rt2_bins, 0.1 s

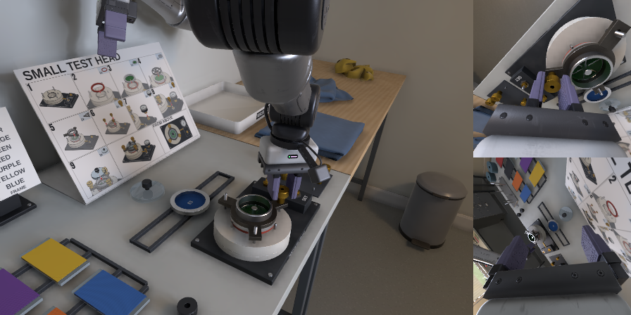R 374 42 314, 3 54 -84, 37 -79 -50, 94. L 36 271 99, 0 0 -100, 100 7 0, 26. Base. Camera 204 797 464, -13 -87 -49, -99 11 6

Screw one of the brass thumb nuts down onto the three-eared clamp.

0 128 128 128 128 128 128 0 128 128 128 128 128 128 144 128 128 128
